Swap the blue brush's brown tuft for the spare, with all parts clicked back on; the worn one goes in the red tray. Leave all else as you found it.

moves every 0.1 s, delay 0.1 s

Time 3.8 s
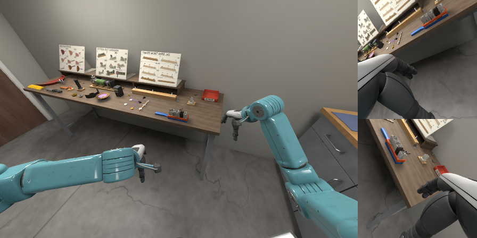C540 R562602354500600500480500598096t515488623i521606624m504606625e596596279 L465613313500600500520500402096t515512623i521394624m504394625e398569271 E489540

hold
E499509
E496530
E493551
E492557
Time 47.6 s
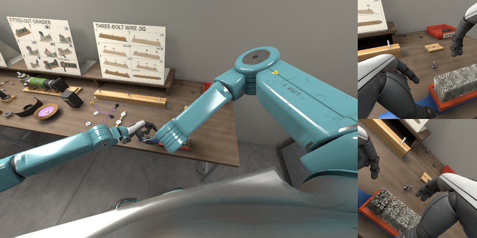C555 R499619313499600499518501598082t515498624i521595625m504596625e554544322 L469628318560579490484500401037t516489624i515418625m507456572e385570252 E487554

R529486494 L491478502m500500501e491481501
R518494496 L494489501
hold
R501500500
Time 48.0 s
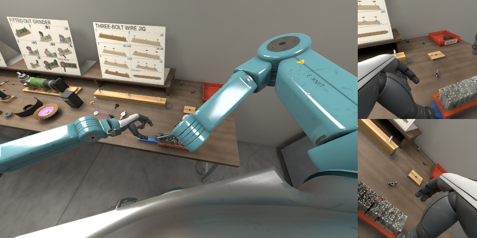C555 R510611311499600499518501598080t515499624i521594625m504594625e564538322 L466618319560580490484500401037t516489624i515418625m506456574e381563252 E487554

hold
L500500500
hold
hold
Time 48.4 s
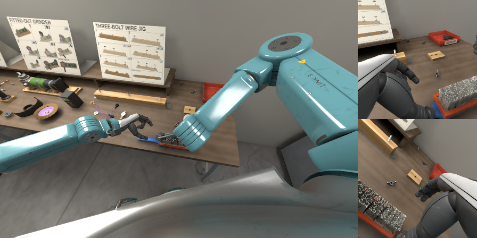C555 R510611311499600499518501598080t515499624i521594625m504594625e564538322 L466618319560579490483500401037t516489624i515418625m506456574e381563252 E487554

hold
hold
hold
hold
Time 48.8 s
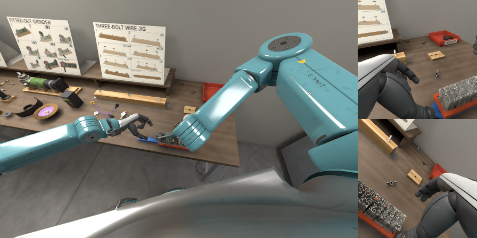C555 R510611311499600499518501598080t515499624i521594625m504594625e564538322 L466618319560579490483500401037t516489624i515418625m506456574e381563252 E487554

hold
hold
hold
hold
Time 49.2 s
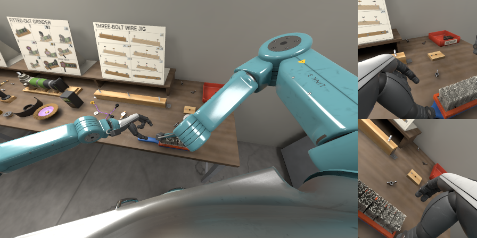C555 R510611311499600499518501598080t515499624i521594625m504594625e564538322 L466618319560579490483500401037t516489624i515418625m506456574e381563252 E487554

done
